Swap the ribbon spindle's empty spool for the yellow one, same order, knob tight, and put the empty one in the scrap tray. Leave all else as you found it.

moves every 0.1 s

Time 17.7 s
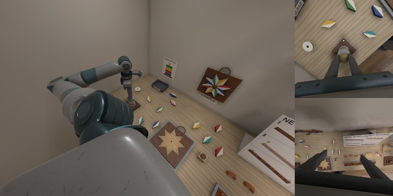C546 R649535306500600500551500414128e602495240 L466635383500600500510500401033e390582346 E560546

L499499498500524500514e502496503
L499499498500548500500e500492503
L500498499500567500500e499489504
L500498499500572500500e499488504
L500499500500573500500e499489504
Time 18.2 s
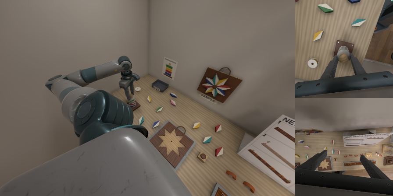C546 R649535306500600500551500414128e602495240 L466635383500600500449500414047e390579347 E560546

L500499499500573500500e498489503
L499499499500573500500e499490503
L500498498500573500500
L500499498500573500500e498491502
L500499499500573499500
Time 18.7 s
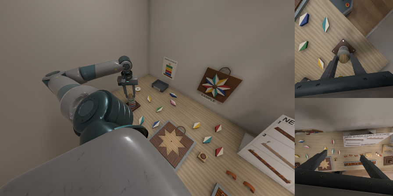C546 R649535306500600500551500414128e602495240 L466635383499600500400499503047e389574348 E560546

L500499499500572499500e499493501
L499498499500572499500e499492501
L499499499500573500500e499493502
L500499499500573500500e500493503
L500499499500573500500
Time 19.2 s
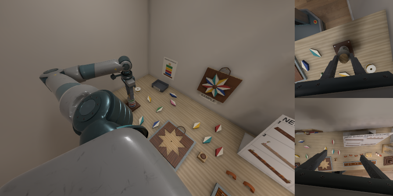C546 R649535306500600500551500414128e602495240 L466635383500600500454500589047e389571348 E560546

L500499499500573500500e500491503
L499499498500573500500e500493502
L500499498500573499500
L500498499500573499500e501494502
L500498499500573500500
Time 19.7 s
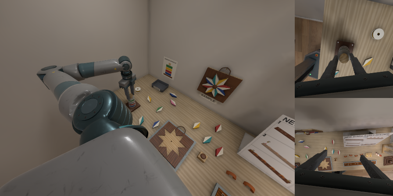C546 R649535306500600500551500414128e602495240 L466635383500600500556500583047e388568348 E560546

L500499499500573500500e501494503
L500499499500573500500
L499499498500572500500e501495502
L499499499500572500500
L499499498500573500500e501496502
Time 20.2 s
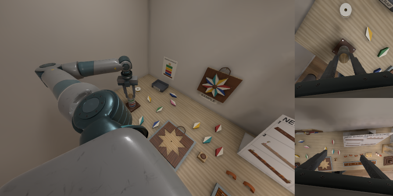C546 R649535306500600500551500414128e602495240 L466635383500600500600500492047e388565349 E560546

L500499499500573500500
L500499498500572500500e501497502
L500499499500556500500
L499499499500533500500
hold
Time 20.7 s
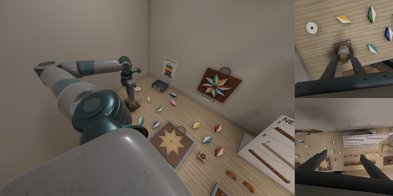C546 R649536306500600500551500414128e602495240 L466636383500600500555500417047e388563349 E560546

hold
hold
hold
L500498499501476500460
L500498499501453500460e501503501
L500498498501434500461e501507500
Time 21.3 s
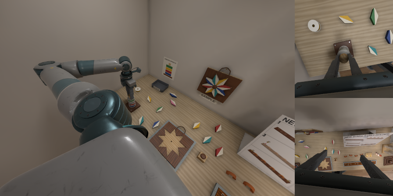C546 R649535306500600500551500414128e602495240 L466636383500600500563500423033e388563349 E560546

L500498499500429500500
L500498499500427500500e500507500
L500498499500427500500
L500498499501427500500e501508500
L500498499501427500500
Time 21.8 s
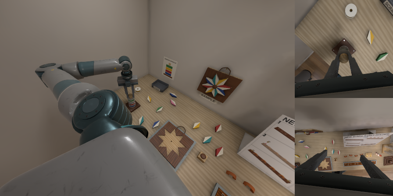C546 R649535306500600500551500414128e602495240 L466635383500600500597500525033e388566349 E560546

L500498499500427500500e501508500
L499498499500427500500e503508501
L499498499500427500500e502509500
L499498499500427500500e502509500
L499498499500427500500
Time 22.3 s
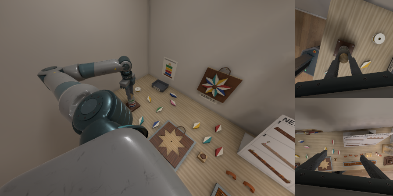C546 R649535306500600500551500414128e602495240 L466635383500600500524500597033e388569348 E560546

L499498499500427500500e503508501
L499498499500427500500
L499498498500427500500e504509501
L499498498500427500500
L499498498500427500500e504509501
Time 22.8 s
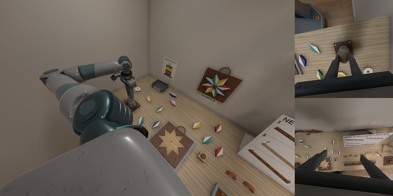C546 R649535306500600500551500414128e602495240 L466635383500600500427500568033e389572347 E560546

L499498498500428500500e504509501
L499498498500428500500e504510501
L499498498500427500500e504509501
L500498498500427500500e503509501
L500498498500427500500e505509502
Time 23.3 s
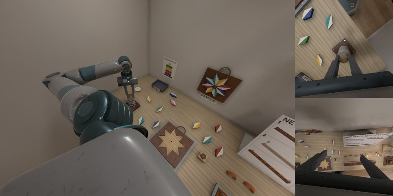C546 R649535306500600500551500414128e602495240 L466635383500600500405500469033e389577347 E560546

L500498498500427500500
L500498498500427500500e504509501
L500498498500427500500e504510501
L500498498500428500500e504512500
L500498498500444500500
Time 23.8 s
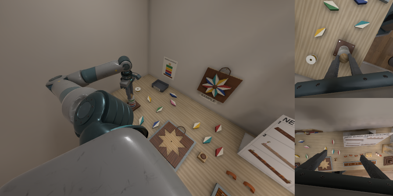C546 R649535306500600500551500414128e602495240 L466635383500600500481500402033e390581346 E560546

L500498498500467500500
hold
hold
hold
hold
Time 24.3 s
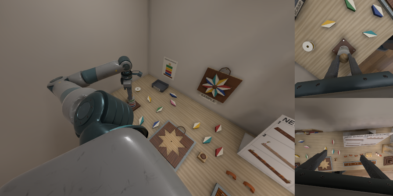C546 R649535306500600500551500414128e602495240 L466635383500600500510500400033e391582346 E560546

L500498499500524500514e500497502
L500498499500548500500e500493503
L500499499500567500500e499490503
L499499498500572500500e499489503
L499499499500572500500e499489503
